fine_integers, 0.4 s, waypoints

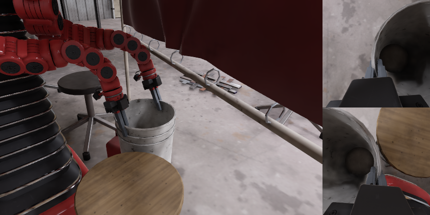R 317 312 512, 26 9 -96, 28 -96 -1, 4. L 250 531 512, 36 10 -93, 29 -96 1, 6. Camera 894 -14 978, -66 57 -48, 65 76 0
31712,31153,51165,-30311,-4340,-4290,435,24994,53140,51200,-30074,-4422,-5865,640

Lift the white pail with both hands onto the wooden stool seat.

31496,31270,61771,-30292,-4671,-4335,0,25127,53114,61822,-30053,-4214,-5888,0
